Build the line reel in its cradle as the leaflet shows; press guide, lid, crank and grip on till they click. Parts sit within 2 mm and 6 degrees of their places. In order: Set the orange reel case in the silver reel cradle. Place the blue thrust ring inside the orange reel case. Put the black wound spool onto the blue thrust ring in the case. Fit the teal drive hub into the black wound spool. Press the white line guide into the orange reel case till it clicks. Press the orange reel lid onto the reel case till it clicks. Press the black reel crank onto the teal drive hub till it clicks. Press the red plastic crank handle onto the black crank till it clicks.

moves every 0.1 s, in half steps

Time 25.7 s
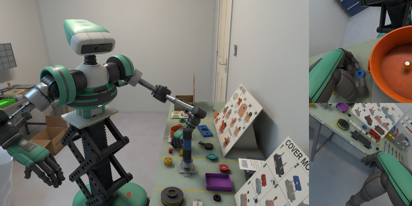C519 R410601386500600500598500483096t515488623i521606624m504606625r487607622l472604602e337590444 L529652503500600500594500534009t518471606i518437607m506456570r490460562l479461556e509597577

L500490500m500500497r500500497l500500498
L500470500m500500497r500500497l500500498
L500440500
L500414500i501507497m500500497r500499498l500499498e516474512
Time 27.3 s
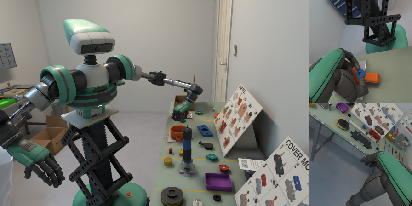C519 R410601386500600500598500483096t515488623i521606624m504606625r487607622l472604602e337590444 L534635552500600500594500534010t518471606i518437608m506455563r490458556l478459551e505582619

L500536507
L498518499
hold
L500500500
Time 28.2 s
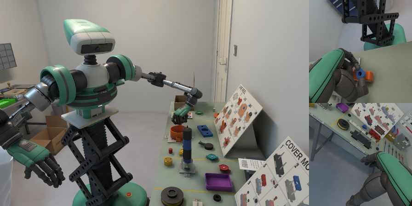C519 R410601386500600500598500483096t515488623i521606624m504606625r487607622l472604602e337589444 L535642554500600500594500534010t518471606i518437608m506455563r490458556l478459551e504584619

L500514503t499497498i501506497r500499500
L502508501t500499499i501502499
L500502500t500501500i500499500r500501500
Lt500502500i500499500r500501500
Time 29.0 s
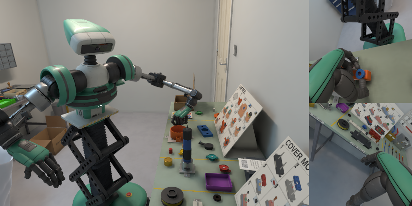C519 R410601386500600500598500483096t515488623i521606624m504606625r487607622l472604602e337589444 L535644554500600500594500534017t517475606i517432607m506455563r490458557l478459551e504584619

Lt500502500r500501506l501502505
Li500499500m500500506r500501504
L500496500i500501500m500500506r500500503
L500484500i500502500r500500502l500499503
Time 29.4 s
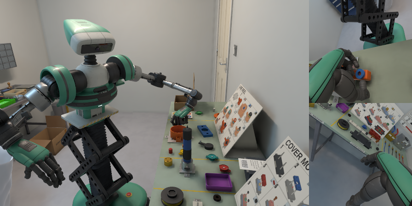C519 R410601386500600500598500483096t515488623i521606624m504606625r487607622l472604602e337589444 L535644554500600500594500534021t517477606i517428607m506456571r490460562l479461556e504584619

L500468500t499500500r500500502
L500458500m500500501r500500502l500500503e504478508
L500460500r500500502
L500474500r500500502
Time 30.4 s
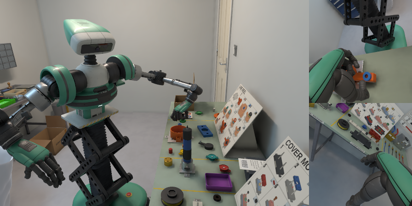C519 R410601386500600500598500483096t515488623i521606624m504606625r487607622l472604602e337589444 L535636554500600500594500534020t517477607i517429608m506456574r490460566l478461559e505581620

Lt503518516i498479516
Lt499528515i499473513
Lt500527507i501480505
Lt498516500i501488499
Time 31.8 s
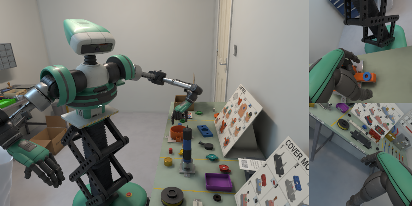C519 R410601386500600500598500483096t515488623i521606624m504606625r487607622l472604602e337589444 L535636554500600500594500534048t516495624i515406625m506456574r490460566l478461559e505581620

Li500512500
Li499500500
Lt500492499i500502500m500500499r500500499l501500499
Lt499500500m500500501r500500501l501500500
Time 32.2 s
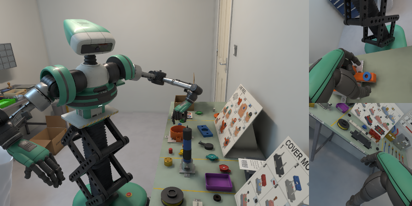C519 R410601386500600500598500483096t515488623i521606624m504606625r487607622l472604602e337589444 L535636554500600500594500534037t516486624i515413626m506456574r490460566l479461559e505581620

Lt499500500r500500501
Li500504500m500500501
Li500504500
Lt501497500m500500499r500500499
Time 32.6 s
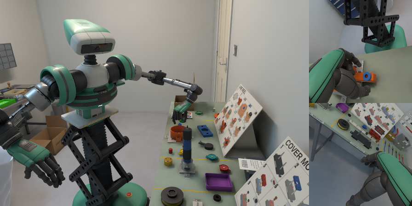C519 R410601386500600500598500483096t515488623i521606624m504606625r487607622l472604602e337589444 L535636554500600500594500534033t515485624i515419626m506456574r490460566l479461559e505581620

Lt501500500
Lt500498500i500503500
L499504502t500494499i500508499m500500498r500500498l500500498
L499510502t500497500i500504500m500500501r500500501l499500500
L499514502t500496500i500505500m500500501r500500501l500500501
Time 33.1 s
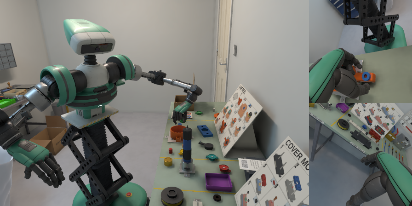C519 R410601386500600500598500483096t515488623i521606624m504606625r487607622l472604602e337589444 L535637554500600500594500534026t515481624i515425625m506456574r490460566l478461559e505581620

L499514502t500497500i500504500
L500514503t500496500i500505500
L500512503t500499500i500501500
L500508500t500496499i500504499m500500499r500500499l500500499
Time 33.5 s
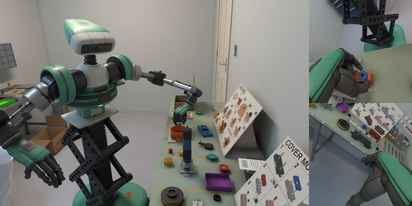C519 R410601386500600500598500483096t515488623i521606624m504606625r487607622l472604602e337589444 L535640555500600500594500534021t515478624i515429625m506456574r490460566l479461560e504582620

Lt500499500i500501500m499500500r500500499l500501500
Lt500499500i500502500m499500500l500501500
Lt500496499i500505499m500500499r500500499l500500499
Lt500497500i500503500m501500500r500500501l500499500
Lt499497501i499503501r500500501
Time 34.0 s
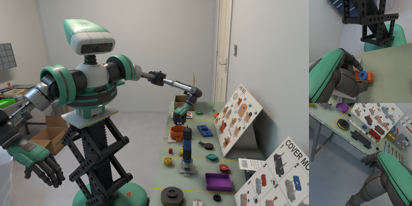C519 R410601386500600500598500483096t515488623i521606624m504606625r487607622l472604602e337589444 L535640555500600500594500534014t516474623i516433625m506457573r490460565l478461559e504582620

Lm500500501
Lt500497500i500505500
Lt500495500i500501500
Lt500495500
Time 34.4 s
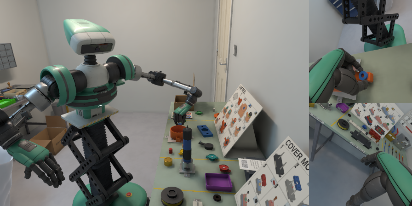C519 R410601386500600500598500483096t515488623i521606624m504606625r487607622l472604602e337589444 L535640555500600500594500534011t515472625i515435626m506457574r490460566l478461560e504582620

Lt500497499i500505499
Lt501494498i502510497m500500498r500500498l501500499
Lt501493498i502512497m500500497r500500497l501500497
Lt501490497i502511497m500500497r500500497
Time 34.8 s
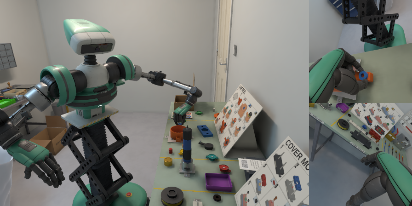C519 R410601386500600500598500483096t515488623i521606624m504606625r487607622l472604602e337589444 L535640555500600500594500534009t515471624i516437625m506457572r490460564l479461558e504582620

Lt501489497i501511497m500500497r500500497l500500497
L499498502t501488497i501511497m500500497r500500497
L500482500m500500497r500500497l500500498
L500460497m500500497r500500497l501499498
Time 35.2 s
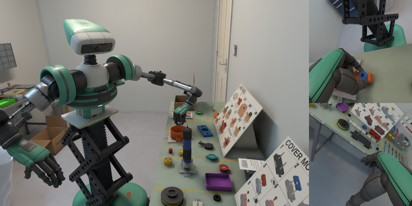C519 R411601386500600500598500483096t515488623i521606624m504606625r487607622l472604602e337589444 L534639555500600500594500534009t515470624i515437625m507456569r490460561l479461555e504581620

L497438473
L491430447i502512497m500500497r500499497l500499498
L485444418
L485472404m500500497l500499498
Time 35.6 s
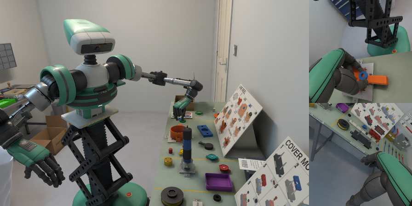C519 R410601386500600500598500483096t515488623i521606624m504606625r487607622l472604602e337589444 L533627546500600500594500534009t515470624i515437626m507456565r490459558l479459552e507582615

L484514405
L488548420499498502500m500499498r499499499l500499499
L490560451
L496550478
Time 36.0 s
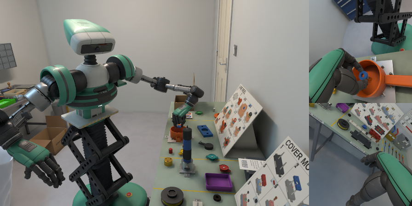C519 R411601386500600500598500483096t515488623i521606624m504606625r487607622l472604602e337589444 L531632530499600500594501535009t515470624i515437626m507456563r490459556l478458551e509590603

L498530496r500498499
hold
hold
hold
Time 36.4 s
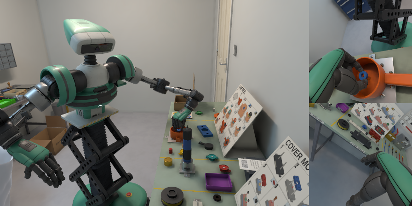C519 R410601386500600500598500483096t515488623i521606624m504606625r487607622l472604602e337589444 L530637529499600500594501535009t515470624i515437626m507455562r490457556l478458551e509591602

L501500498
L501502498501500498500
L501506498
L500512500
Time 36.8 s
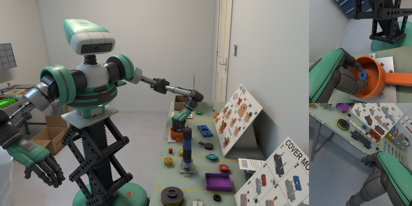C519 R410601386500600500598500483096t515488623i521606624m504606625r487607622l472604602e337589444 L531638529500600500594500535009t515470624i515437626m507455562r490457556l478458551e509591602

L499516502
L499516502
L500516500
L500516500
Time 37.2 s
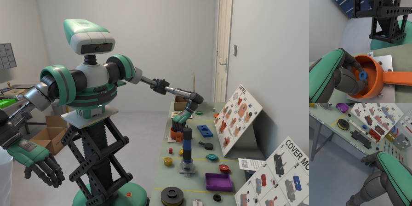C519 R410601386500600500598500483096t515488623i521606624m504606625r487607622l472604602e337589444 L530641529500600500594500535009t515470624i515437626m507455562r490457556l478458551e508592602

L500516500
L500512500
L500508500
hold
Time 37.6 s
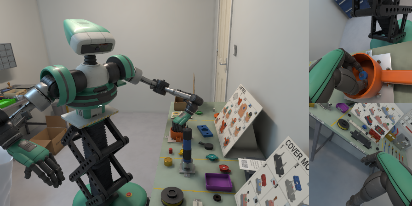C519 R410601386500600500598500483096t515488623i521606624m504606625r487607622l472604602e337589444 L530644529500600500594500535009t515470624i515437626m507455562r490457556l478458551e508593601

hold
hold
hold
Ri501500500r500492501l500499501
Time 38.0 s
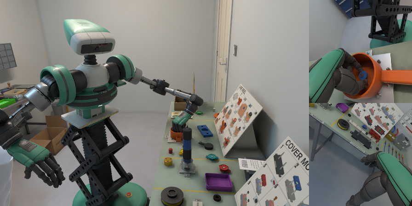C519 R410601386500600500598500483096t515488623i521606624m504606625r487606622l472604602e337589444 L530644529500600500594500535009t515470624i515437626m507455562r490457556l478458551e508593601

Ri502500500m501500500r500462496l502480507
Rm502500500r502438471l505448498
Ri502500500m502500500r502449450l507439471 Lt502489497
Rr503477452l505461452
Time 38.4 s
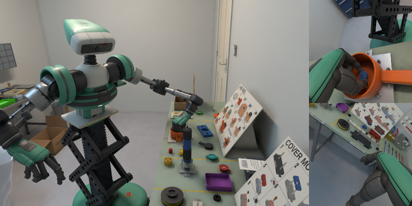C519 R410601386500600500598500483096t515488623i524605624m506606625r490541582l478542587e337589444 L530644529500600500594500535009t515470624i515437626m507455562r490457556l478458551e508593601

Rl502488465
Rr500500492l500501484
Rr500500498
Rl500501497 Lt501494499i501506499
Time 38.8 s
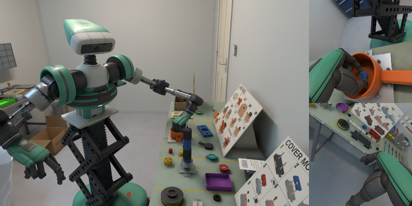C519 R410601386500600500598500483096t515488623i524605624m506606625r490540566l478539561e337589444 L530644529500600500594500535009t516470624i515437626m507455562r490457556l478458551e508593601

Lt499500500i500501500
Lt500501500i500499500
Lt500502500i500499500
Li500498500
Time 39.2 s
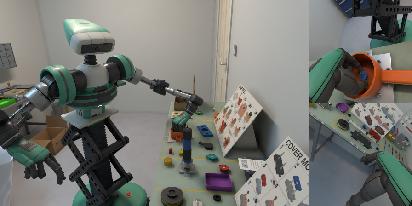C519 R410601386500600500598500483096t515488623i524605624m506606625r490540566l478539560e337589444 L530644529500600500594500535013t515473625i515435626m507455562r490457556l478458551e508593601

Lt500502500i500497500
Lt500505500i500493499m500501504r500502504l500502502
Lt500504500i500495499m500501506l500501502
Lm500500507r500502507l501502505
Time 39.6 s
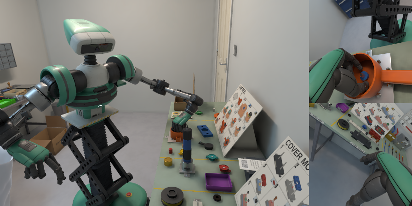C519 R410601386500600500598500483096t515488623i524605624m506606625r490540566l478539560e337589444 L530644529500600500594500535019t515477625i515429625m507456567r490459559l478459553e508593601

Lm500500506l500500504
R510502503t500505501i500491501m500494500 L500490500m500500505r500500504l500501502
R527506507500502500500t500511501i500486501m500489500 L500472500r500500502l500500502
R552512513500506500500t500511501i500487500m500488500 L501446498r500500502e511480505
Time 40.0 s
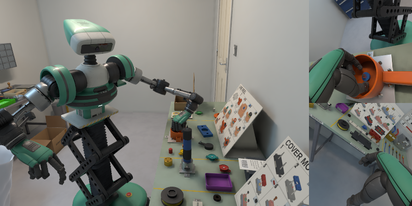C519 R413602387500600500598500482089t515494624i524596626m506600625r490540566l478539560e337589444 L530641529500600500594500535020t515477624i515429625m507456573r490460564l478460557e508593601

R578518518498510499500t500512500i500489500m500488500 L502422497500498500500m499500501r500500502e514472505
R596524524498510499500t500512500i500488500m500488500 L509408487500490500500l500500502
R605524525500510497500t500512500i500495500m500488500 L523408467500478500500m500500501
R609526526500510497500t500505500i500495500m500495500 L535414451500470500500l501500501
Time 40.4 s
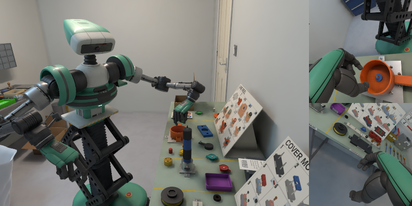C519 R433607392500600500597500475057t515510624i524582625m506583625r490540566l478539560e340584439 L533622524501600500590499544020t515477624i516429625m506456574r490460566l478460559e511588600

R609526526500512497500t500504500m500495500 L541416443500464500500l501501501
R607528525500512497500t499500500i500499500m500499500e562508468 L542418441500462500500
R607526525500512497500t500512499i499494500m500493499r500500499l501500499 L542418441500462500500
R611526527500512497500t500502500i500499500m500499500r500499500l501500500 L539418442500462500500
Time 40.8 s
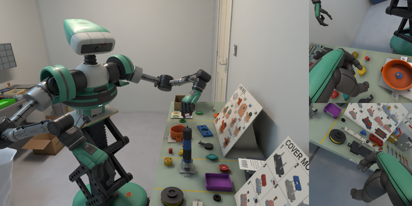C519 R454613396500600500594500467046t515517624i523578626m506578625r490540566l479539559e352584432 L542606513500600501576500565020t515477624i515429625m506456574r490460566l479461560e515583590

R612524525498512496500t501508499i500496499m500495499r500500499l500500499 L539416442498462499500
R611524527498512496500t500497500i500502500m500502500r500500501l500500501 L542418441498462499500
R609524526498512499500 L542418441500462497500
R609524526498512499500 L541418443501462498500
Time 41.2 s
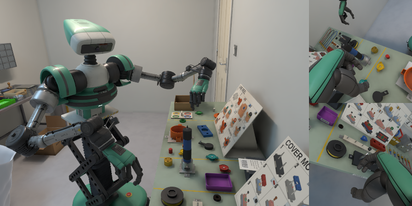C519 R476618401501600500591499459048t515516624i523579625m506579625r490540566l479539560e372594431 L550589501500600501556499583020t515477624i515429625m506456574r490460566l479461560e519576579

R609524526498512499500 L538420443500464497500
R609524526500512497500l500500499 L534428448498468499500
R609526526500512497500 L527442458498474499500
R606526526497512498500 L519462474500482497500
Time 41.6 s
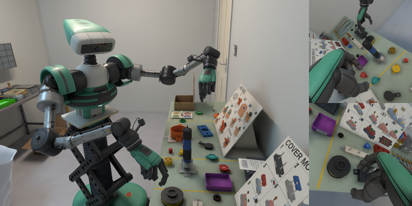C519 R497623406501600500588499452050t515515624i523579626m506579625r490540567l479539559e392597434 L556576491500600500537500593020t515477624i515429625m506456574r490460566l479461560e520566569

R602524526497510498500 L508482489
R583526522498508499500 L503496500
R551530514
R523528506498504499500
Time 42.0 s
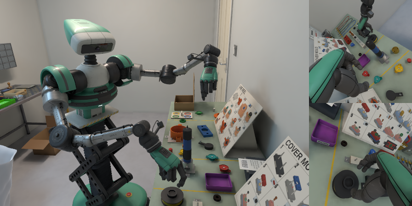C519 R511629409501600499585498448050t515515624i523579626m506579625r490540567l479539559e408597440 L557575491501600500535499594020t515477624i515429625m506456574r490460566l479461560e519564567

R504514501500502497500
hold
hold
R502500501
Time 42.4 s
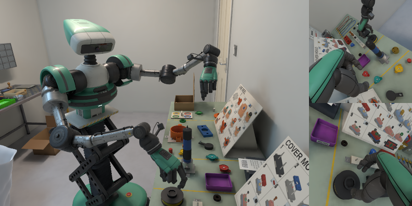C519 R511630409502600499585497447050t515515624i523579626m506579625r490540567l479539559e408598440 L557575491501600500535499593020t515477624i515429625m506456574r490460566l479461560e520564567

hold
R500502500
R496518499
R494536498
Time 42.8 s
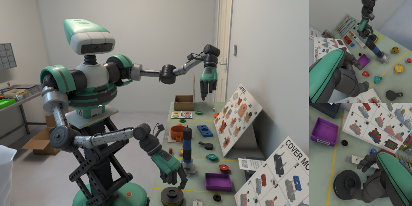C519 R511633409502600499585497447050t515515624i523579626m506579625r490540567l479539559e408598441 L557575491501600500536499593020t515477624i515429625m506456574r490460566l479461560e520564567

R496548499
R498546499
R499540502
R500526500
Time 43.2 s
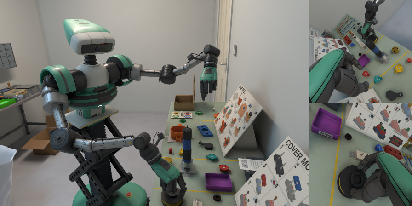C519 R511641409502600499585498447050t515515624i523579626m506579625r490540567l479539559e407601442 L557575491501600500536499593020t515477624i515429625m506456574r490460566l479461560e520564567

R500512500
hold
R497504500
Rt500505501i500495500m500496501
hold
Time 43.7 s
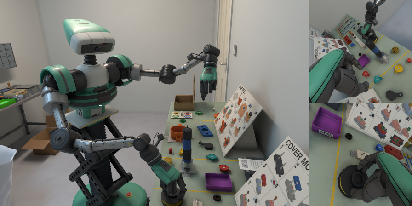C519 R511642409502600499585497447048t515515624i523578626m506579625r490540567l479539559e407601443 L557575491501600500536499593020t515477624i515429625m506456574r490460566l479461560e519564567

Rt500505500i500495500m500495500
Rt500505500i500495500m500494500
Rt500505500i500494500m500494500
Rt500505500i500494500m500495500
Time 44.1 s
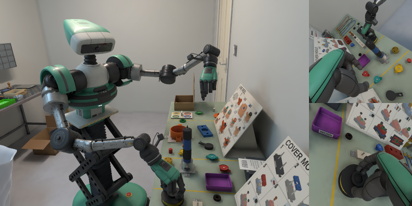C519 R511642409502600499585498447038t515518625i524571626m506571626r490540567l479539559e407601443 L557575491501600500536499593020t515477624i515429625m506456574r490460566l479461560e519564567

Rt500506500i500500499m500499500
Rt500506499m500500499
Rt500507499
hold
Rt500501500i500501501
Rt501508499i500497500m500495499r500500498
Rt501516496i499492498m500491497r500500497l501500497
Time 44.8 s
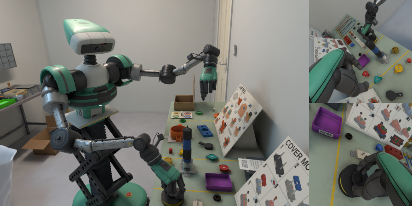C519 R511642409502600499585498447035t515523624i524573626m506572625r490540566l479539559e407601443 L557575491501600500536499593020t515477624i515429625m506456574r490460566l479461560e520564567

Rt502522494i499490498m500489497r500500497
Rr500500497
Ri499491498m500489496r500500497l501500498
R500492500r500500497l500500498
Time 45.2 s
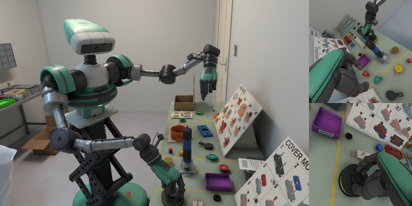C519 R511642409502600499585497447031t515525624i524571625m506571625r490540562l479539556e407601443 L557575491501600500536499593020t515477624i515429625m506456574r490460566l479461560e520564567

R500474500r500500497l500500498
R501442506498498499500m500489497r500500497l500500498
R502416518498494499500
R504398532500488500500t501521494r500501498l500501498
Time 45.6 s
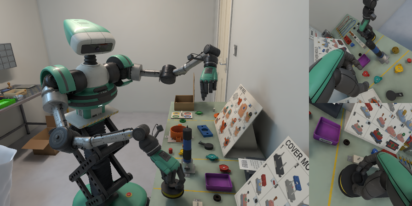C519 R511630412503600498586497449031t515525624i524571625m506570625r491540559l479539553e407599441 L557575491501600500536499593020t515477624i515429625m506456574r490460566l479461560e520564567

R505392541502486501500e513468482
R509392543500486500500
R508394545500484500500r499501499l500501499
R508392545500484500500
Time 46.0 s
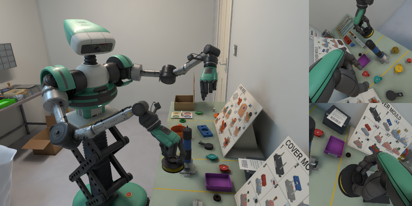C519 R513609420503600499591497459030t515525624i524571625m506570625r490541557l478541552e410593438 L557575491501600500536499593020t515477624i515429625m506456574r490460566l479461560e520564567

R506392546502484501500
R506392546500484503500r500501499l500501499
R506394543499484502500
R508394547500484500500
